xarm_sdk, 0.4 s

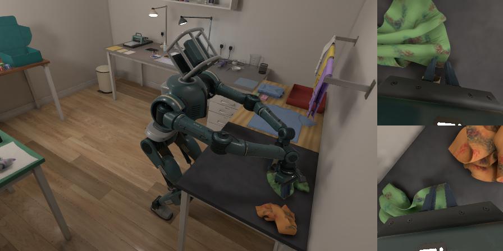R 681 -159 781, 23 -12 -97, -50 -87 -1, 22. L 592 -28 781, -1 -24 -97, -100 1 0, 22. Base. Camera 579 -985 1592, -38 73 -57, 86 50 6
right.set_servo_cartesian([680.6, -158.7, 780.7, -179.7, -15.1, -29.8])
right.set_gripper_position(170)
left.set_servo_cartesian([591.5, -28.2, 781.0, 179.8, -13.9, -90.6])
left.set_gripper_position(169)
base.move(0.0, 0.0, 0.0)

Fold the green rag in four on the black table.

right.set_servo_cartesian([681.5, -159.0, 777.9, -179.6, -15.1, -29.8])
left.set_servo_cartesian([591.4, -28.2, 778.7, 179.9, -13.9, -90.6])
base.move(-0.2, -0.1, 0.0)
